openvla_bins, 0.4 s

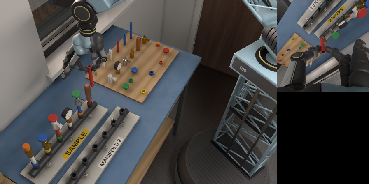R -197 -99 1165, -8 67 74, -96 15 -24, 8, tips 0 -16 175, 30 107 171, 0 16 177, -30 95 177. Base. Camera 1154, 2 -66 -75

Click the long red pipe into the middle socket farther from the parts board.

136 192 86 129 127 127 0 128 128 128 128 128 128 128 128 128 128 128 128 128 128 128
